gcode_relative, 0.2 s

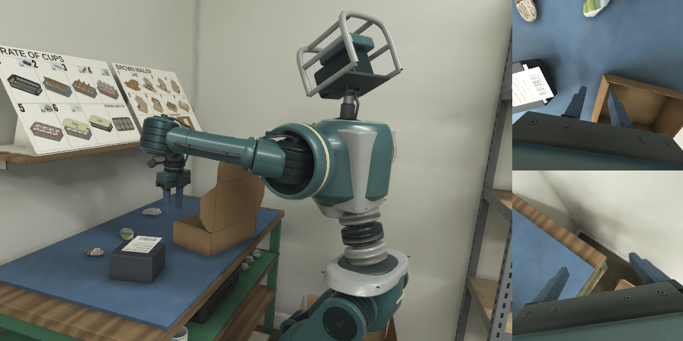R 492 -445 144, 53 -22 -82, -39 -92 -1, 110. L 517 191 152, 3 0 -100, 10 -99 0, 40. Base. Camera -414 938 518, 61 -77 -19, -77 -63 6

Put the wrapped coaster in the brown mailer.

M100 (base) 0.0 0.0 3.5
